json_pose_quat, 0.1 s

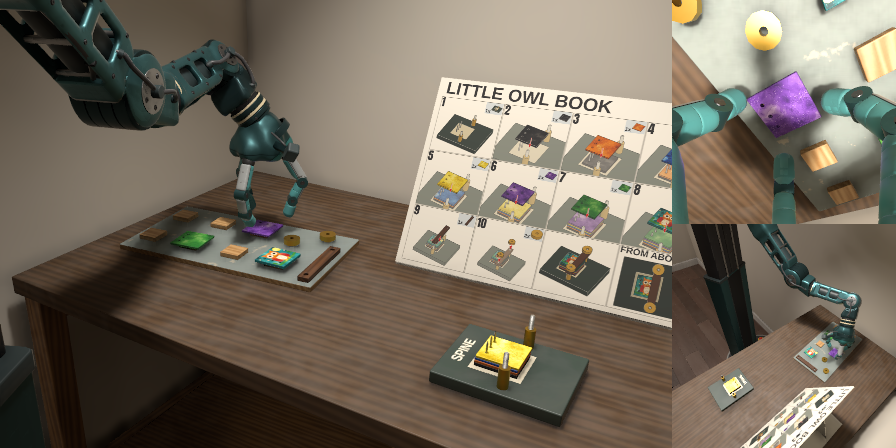R 591 -136 902, -1 0 -100, -22 98 0, 65, tips 0 -41 152, 35 20 152, -35 20 152. Base. Camera -461 -374 1330, 92 10 -39, 12 -99 2
{"arm": {"position": [0.591, -0.136, 0.902], "rotation": [0.003, 0.108, -0.994, 0.001], "gripper": 0.065, "thumb": [0.000, -0.041, 0.152], "index": [0.035, 0.020, 0.152], "middle": [-0.035, 0.020, 0.152]}, "base": [0.000, 0.000, 0.000]}

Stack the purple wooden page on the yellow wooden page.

{"arm": {"position": [0.591, -0.136, 0.899], "rotation": [0.001, 0.108, -0.994, 0.000], "thumb": [0.000, -0.041, 0.153]}}
